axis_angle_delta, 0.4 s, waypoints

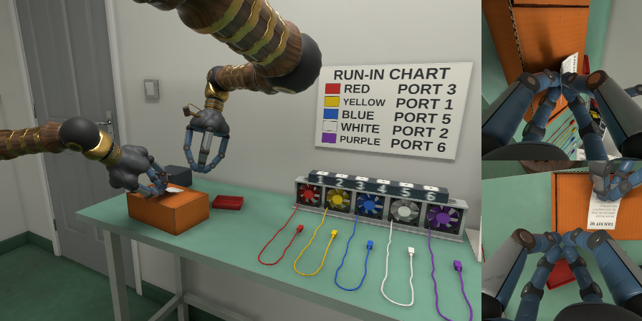R 665 28 168, -38 3 -93, 73 62 -28, 8, tips 0 -14 179, 14 0 179, 0 14 179, -14 0 179. L 578 124 114, 73 -9 -68, 56 65 52, 4, tips 0 12 179, 11 0 180, 0 -12 180, -12 0 179. Base. Camera -36 -491 416, 85 46 -25, 47 -88 0

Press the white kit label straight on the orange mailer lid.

right position: -0.1 0.7 -0.3; rotation: 0.28 -0.83 -0.48 0.1; gripper: 0.8; thumb: 0.0 0.0 0.0; index: 0.1 0.0 0.0; middle: 0.0 0.0 0.0; ring: 0.0 0.0 0.0
left position: 0.0 0.1 -0.1; rotation: 0.39 0.87 -0.31 0.1; gripper: 0.0; thumb: 0.0 -0.4 -0.2; index: -0.6 0.0 -0.3; middle: 0.0 0.6 -0.3; ring: 0.5 0.0 -0.3
base: 0.0 0.0 0.0
